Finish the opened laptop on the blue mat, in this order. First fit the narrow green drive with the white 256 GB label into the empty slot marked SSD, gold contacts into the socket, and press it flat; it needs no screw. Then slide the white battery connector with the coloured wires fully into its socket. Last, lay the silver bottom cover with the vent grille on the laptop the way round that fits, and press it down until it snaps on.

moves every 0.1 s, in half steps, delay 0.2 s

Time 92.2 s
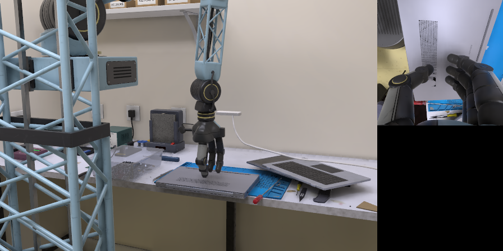C510 R517596588502600506539493592028t500473676i530524678m500524678r470525678e517411574

R500522502
R500520502
R500524502
R502524502t500500501r500499500
R502526502t500504500i500498500m500499500r500498500
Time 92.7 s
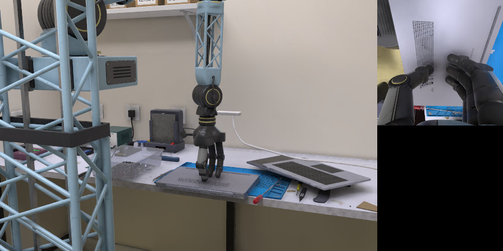C510 R517601590500600501539499592027t500473675i530524678m500524678r470525678e512416584

Rt500507499i500497500m500497500r500496500
Rt500509498i500496499m500496499r500495499
hold
hold
hold
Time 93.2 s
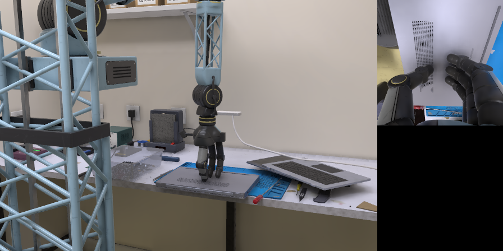C510 R517601590500600500539499592025t500473675i530522677m500522677r470524677e512416585

R502520502
R502514502
R502504502
R503492503t500507499r500496500
R500472502
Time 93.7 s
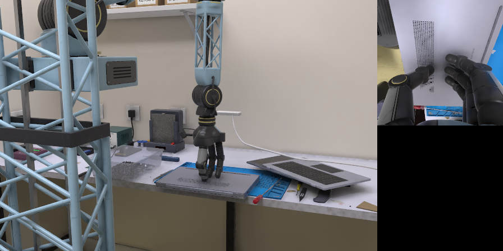C510 R517601590501600500539500592021t500476674i530520677m500520676r470522677e511416585

R500454498t500493503i500505502m500505502r500504502
R500456498
R500470498i500504501r500504501
hold
R500496500
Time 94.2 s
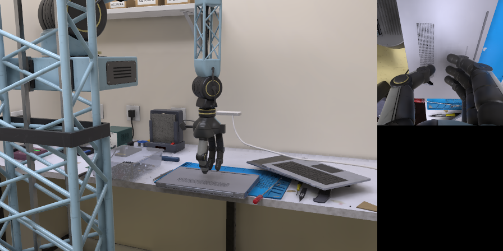C510 R517593590501600502539498592025t500475675i530524678m500524678r470523678e510409581

hold
Rt500499500r500501500
R496492493502500500500t500496500i500504500m500504500r500504500
R495478485504500499500t500492500i500507500m500508500r500507500
R490462474505500497500t500489500i500510500m500510500r500510500
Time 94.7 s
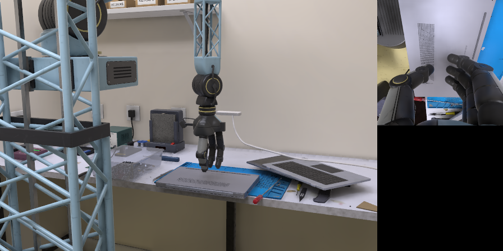C510 R517592590501600502539498592028t500473676i530525678m500525678r470525678e509407581

R484450467507500496500t500488500i500511500m500511500r500511500
R483442461509500496500t500490500i500510500m500509500r500510500
R484442458509500496500
R485442460510500498500
R483444463510500498500
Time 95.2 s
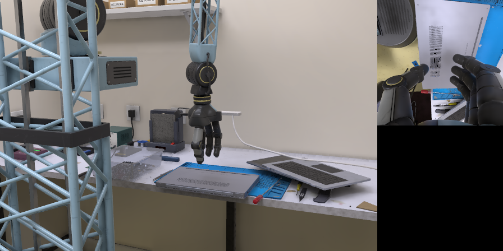C510 R513579582504600508539491592055t500460676i530539678m500538678r470539678e510397569

R486452466510500498500
R488466474506500499500
R495482487
hold
R500500500
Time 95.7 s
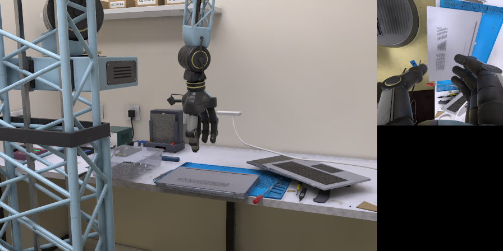C510 R510567574507599516538483591059t500458676i530540678m500540678r470541678e509385550

hold
R500500500502500500500
hold
R500500498500500500500
hold
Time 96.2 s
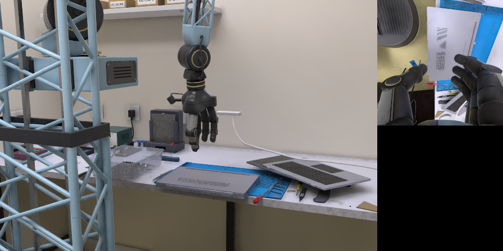C510 R510567574507598516538482591059t500458676i530540678m500540678r470541678e509384549

hold
hold
hold
hold
hold
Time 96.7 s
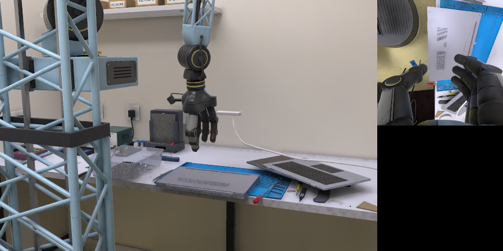C510 R510567574507598516538483591059t500458676i530540678m500540678r470541678e509384549

hold
hold
hold
hold
hold
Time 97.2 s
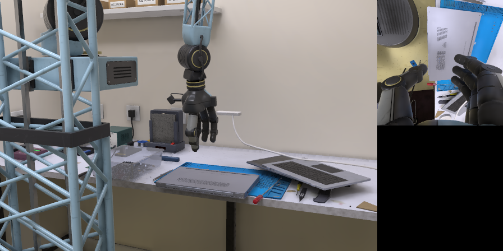C510 R510567574507598516538483591059t500458676i530540678m500540678r470541678e509384549

done
